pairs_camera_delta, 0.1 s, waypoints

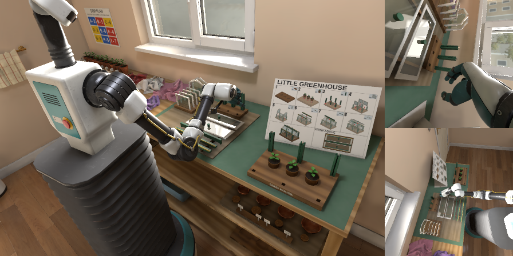R 247 -127 1231, 77 36 53, -32 -51 80, 29, tips 15 24 124, 24 69 126, 6 68 126, -10 40 66, -22 39 59. Base. Camera 1555, -13 -81 -58

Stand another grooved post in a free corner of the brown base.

position x=-1 y=-11 z=+17 rotation rx=-0.6 ry=-4.3 rz=-2.9 grip=+1 thumb thumb_x=+0 thumb_y=+0 thumb_z=+0 index index_x=+0 index_y=+1 index_z=+0 ring ring_x=+0 ring_y=+0 ring_z=+0 little little_x=+1 little_y=+1 little_z=-1 | base forward=+0 left=+0 turn_left=+0.0
